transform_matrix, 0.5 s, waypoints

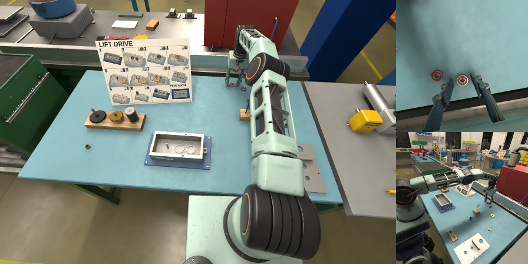R 754 -38 26, 8 0 -100, -2 100 0, 50. Base. Camera -10 137 693, 54 2 -84, 3 -100 0
matrix: -0.997 -0.019 0.077 0.754 -0.018 1.000 0.004 -0.038 -0.077 0.003 -0.997 0.026; gripper: 0.050
base: 0.000 0.000 0.000

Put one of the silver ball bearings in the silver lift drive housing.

matrix: -0.997 -0.019 0.078 0.754 -0.018 1.000 0.004 -0.038 -0.078 0.003 -0.997 0.026; gripper: 0.022
